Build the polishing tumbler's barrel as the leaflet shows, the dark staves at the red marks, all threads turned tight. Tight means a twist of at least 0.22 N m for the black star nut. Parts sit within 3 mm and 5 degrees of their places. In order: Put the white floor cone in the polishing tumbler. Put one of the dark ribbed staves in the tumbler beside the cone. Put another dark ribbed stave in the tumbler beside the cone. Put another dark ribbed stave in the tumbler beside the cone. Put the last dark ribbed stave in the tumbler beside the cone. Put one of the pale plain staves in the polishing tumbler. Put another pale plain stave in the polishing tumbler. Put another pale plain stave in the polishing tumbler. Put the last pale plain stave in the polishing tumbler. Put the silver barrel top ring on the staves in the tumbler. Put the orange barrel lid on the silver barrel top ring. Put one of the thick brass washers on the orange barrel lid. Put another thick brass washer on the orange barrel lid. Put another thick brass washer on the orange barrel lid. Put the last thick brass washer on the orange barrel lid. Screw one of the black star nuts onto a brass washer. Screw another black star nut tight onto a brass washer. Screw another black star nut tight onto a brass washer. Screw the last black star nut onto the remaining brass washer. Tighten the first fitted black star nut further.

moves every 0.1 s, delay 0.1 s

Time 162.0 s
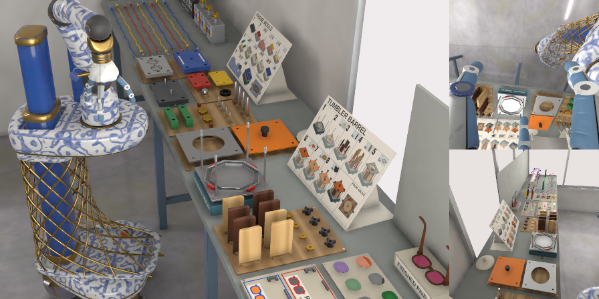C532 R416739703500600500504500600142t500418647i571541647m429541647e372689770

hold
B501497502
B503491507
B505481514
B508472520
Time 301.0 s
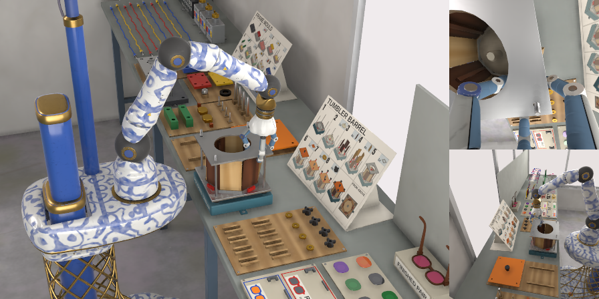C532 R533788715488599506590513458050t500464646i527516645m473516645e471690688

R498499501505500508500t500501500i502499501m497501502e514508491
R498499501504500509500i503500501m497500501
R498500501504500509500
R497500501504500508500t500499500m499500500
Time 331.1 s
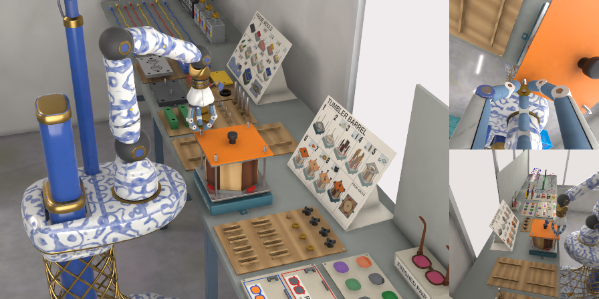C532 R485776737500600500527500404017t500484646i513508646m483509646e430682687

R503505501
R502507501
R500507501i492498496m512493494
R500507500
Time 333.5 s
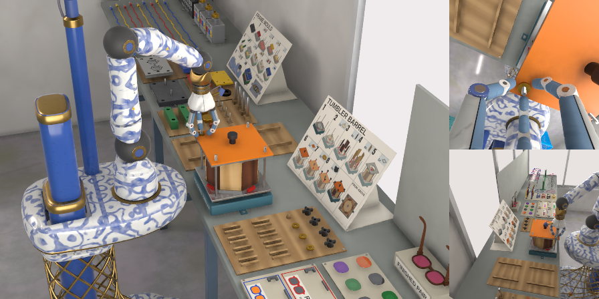C532 R485781738500600500527500404034t500475646i521512646m478512647e432682689

R500494500
R500485499
R501472498
R504462497
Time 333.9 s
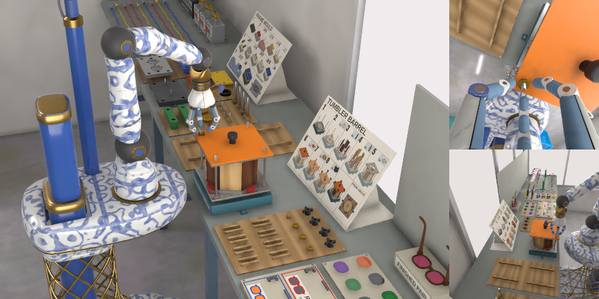C532 R485774737500600500527500404034t500475646i522513646m478512647e429682687

R513459489
R523463480
R535481471
R544500464
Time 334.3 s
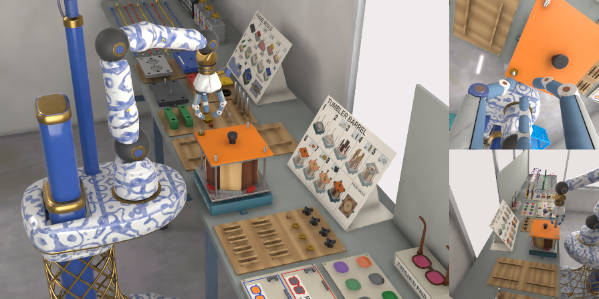C532 R493760732500600500527500404034t500475646i522513646m478512647e427682685

R547513461
R547519460
R546521460499499499500
R546522460
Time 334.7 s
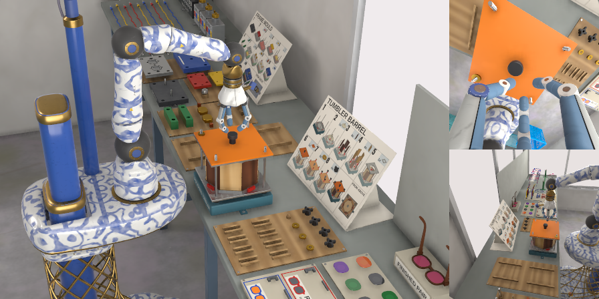C532 R514766715499600500527500404034t500475646i522513646m478512647e438682689

R546522460
R546522461500500499500
R546523461
R547524460
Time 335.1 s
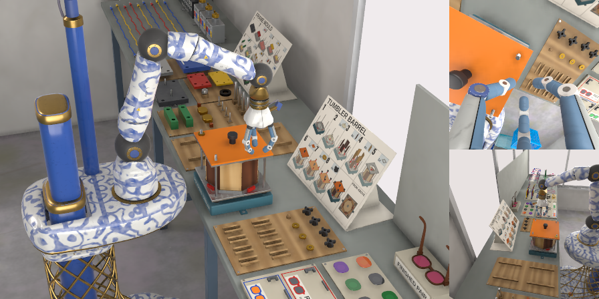C532 R534775699499600500528501404034t500475646i522513646m478512647e456684692

R545527462
R542533464e546521489
R537541468
R532548472
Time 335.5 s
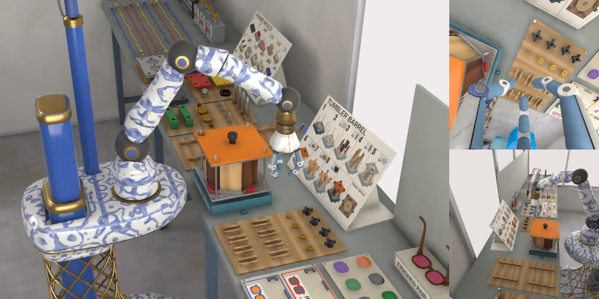C532 R554788684499600500528500404034t500475646i522513646m478512647e477693690

R524555479
R516559486
R508554492
R503547497500499499500
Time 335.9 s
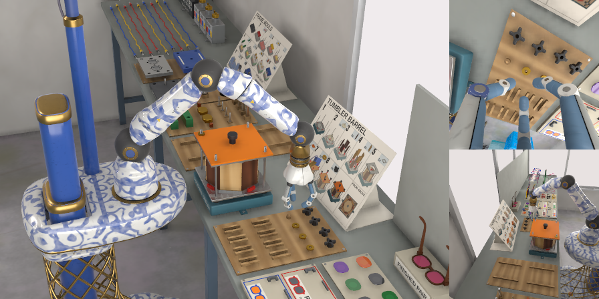C532 R563812676499600500528500404034t500475646i522513646m478512647e494705686

R501534499
R500519500
R500509500
hold
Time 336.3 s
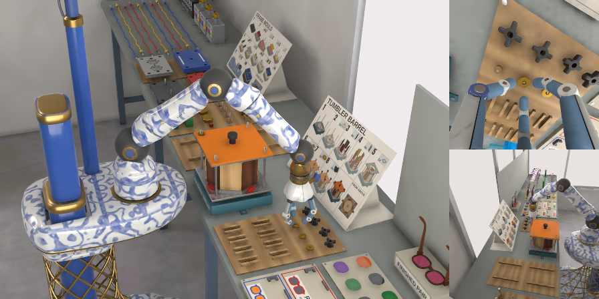C532 R564825675500600500529500404034t500475646i522513646m478512647e500712685

hold
hold
hold
R500506500
R499511500499501500500
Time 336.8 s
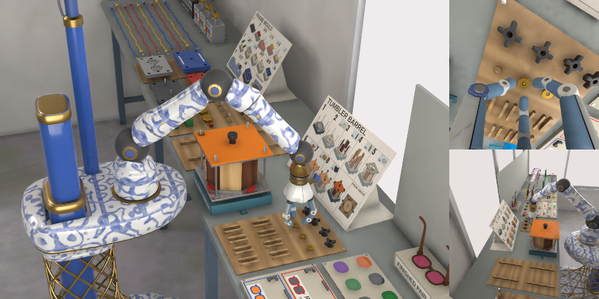C532 R564825675500600500529500404034t500475646i522513646m478512647e501712685

R500512501
R500511501
R500507500
hold
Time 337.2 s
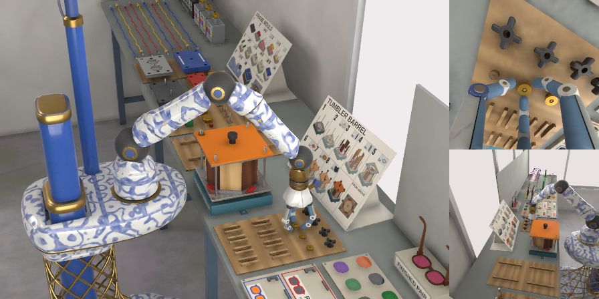C532 R564831675500600499528499404034t500475646i522513646m478512647e503715686

hold
Rt500502500i498499500m503499500
Rt500504500i496498500m505498500
R500500500t500504500
Rt500504500i496498500m505497499
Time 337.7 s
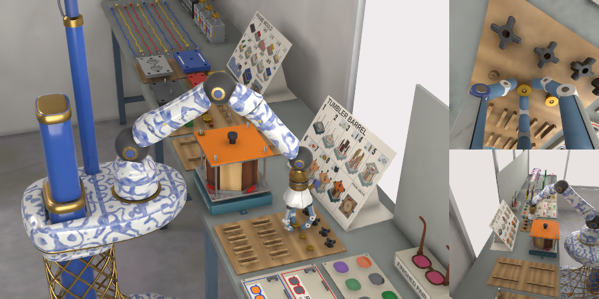C532 R564831675500600499528499404027t500478646i519511646m482511647e503715686

Rt500504500i496498500m505497499
Rt500504500i496498500m504497500
Rt500504500i496498500m504498500
Rt500502499i498498499m502499499
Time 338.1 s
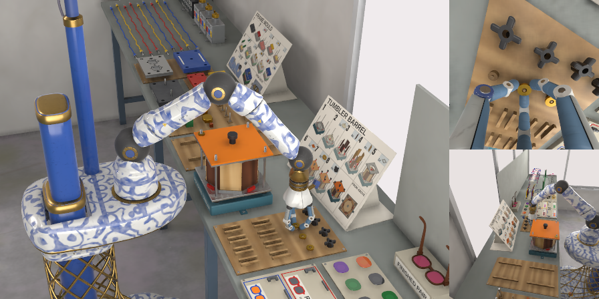C532 R564831675500600499528499404021t500481647i516510647m485509647e503715686

Rt500505497i494496496m507496496
Rt500507496i490494494m510494494
hold
hold
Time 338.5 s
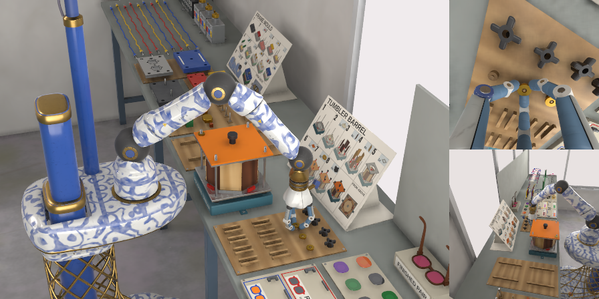C532 R564831675500600499528499404018t500482646i515509646m486508646e503715686

R500497500i491496496
R500494500
R499488500
R499481500
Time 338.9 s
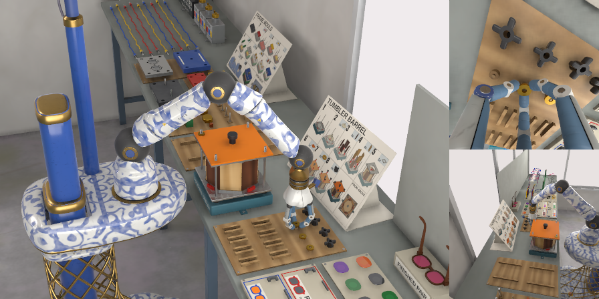C532 R564829676500600499528499404018t500482646i515509646m486508646e503715686

R499470501
R499458503
R496448508
R493443514500500500500
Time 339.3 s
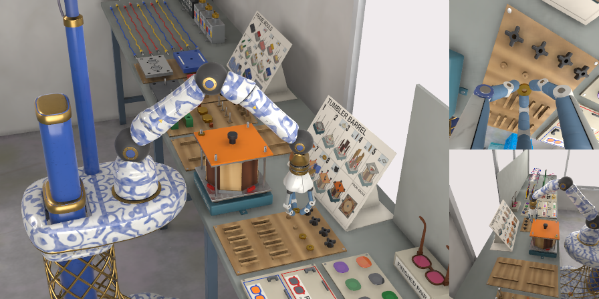C532 R563814676500600499528499404018t500482646i515509646m486508646e497708687

R489445523
R485449531
R482455539
R480462544
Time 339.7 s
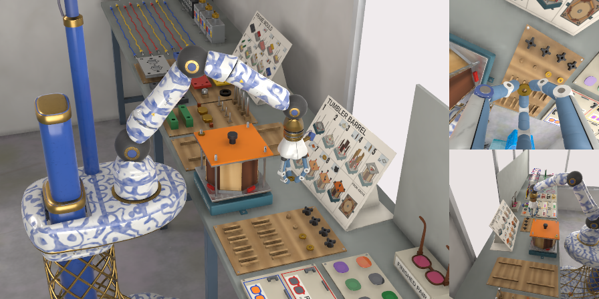C532 R557790688501600499528499404018t500482646i515509646m486508646e484697691

R478468547
R476471550
R475473552
R475473552i492494496m510497495
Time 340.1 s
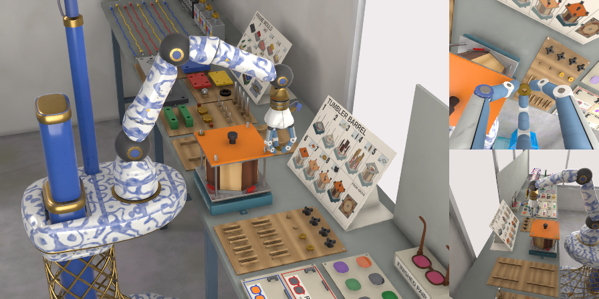C532 R547776708501600499528499404018t500483646i515510646m486507646e471690696

R476474551
R476474551
R476476551
R475480551
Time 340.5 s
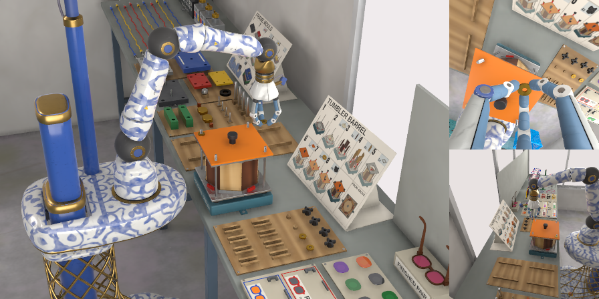C532 R535764731501600499528499404018t500483646i516509646m486508645e462687700

R478495546
R482513539
R488528526
R493535514
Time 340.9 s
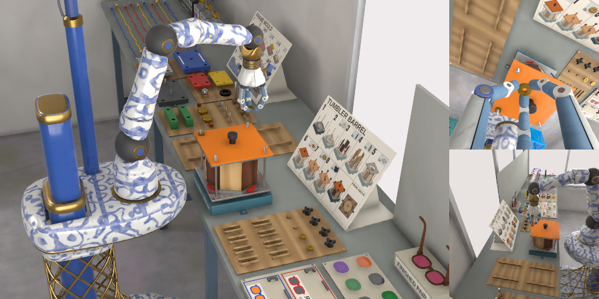C532 R525767750500600499528499404018t500483646i516509646m487508645e460687705

R497529505
R499519501
R500509500
hold
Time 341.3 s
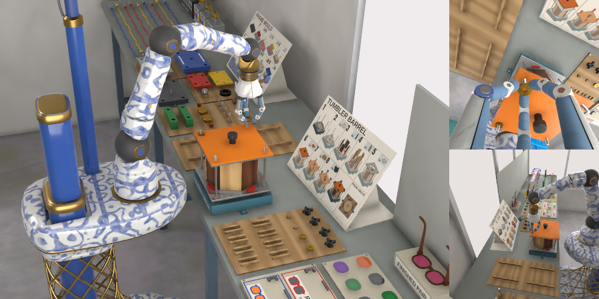C532 R524776752500600499528499404018t500483646i516509646m487508645e462688707

hold
Ri490495495m509498496
hold
hold
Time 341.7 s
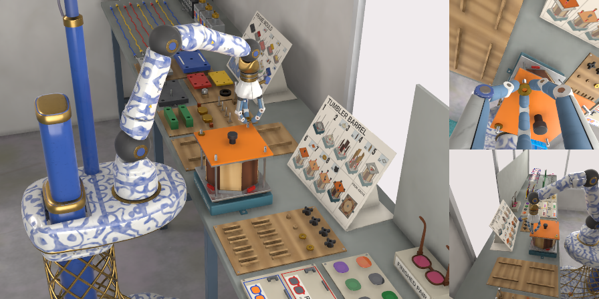C532 R524776752500600499528499404018t500483646i516509646m487508645e462688707

R500503499
R499506499
R499507500
R500506500
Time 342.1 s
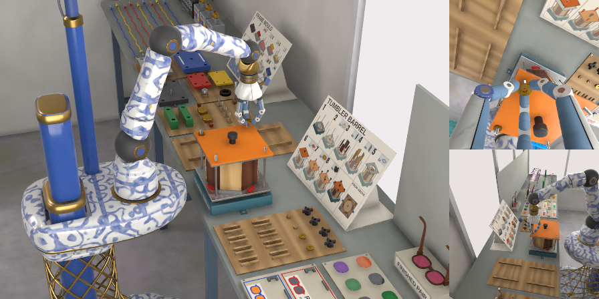C532 R524778751500600499528499404018t500483646i516509646m487508645e462688707

R500506500
R500507499
hold
R500501500
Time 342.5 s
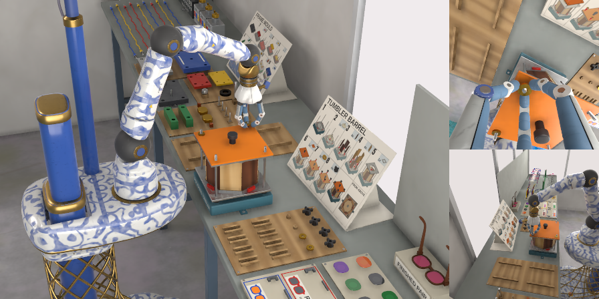C532 R524781751500600499528499404018t500483646i516509646m487508645e463688708

hold
R500501500
hold
hold
hold
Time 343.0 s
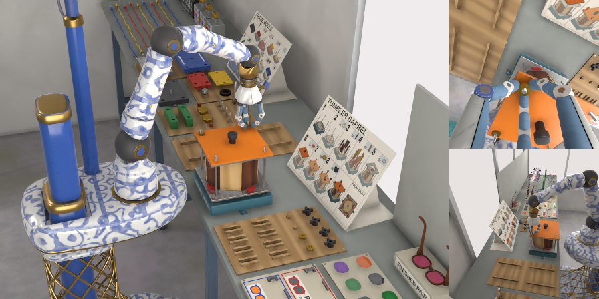C532 R524781751500600499528499404018t500483646i516509646m487508645e463689708

Rt500503499i494498498m504498498
Rt500501500i499500500m501500500
Rt500499500i501500500m499500500
Rt500498500i502500500m499501500
Rt500498500i502501500m498501500
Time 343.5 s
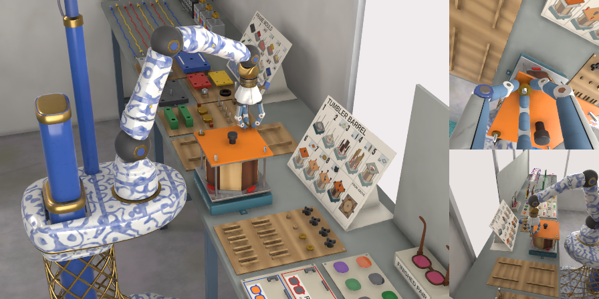C532 R524781751500600499528499404021t500481646i517510647m485509646e463688708

Rt500497500i502501500m498502500
Rt500496500i503502500m496503500
Rm496503500
Rt500497500m496502500
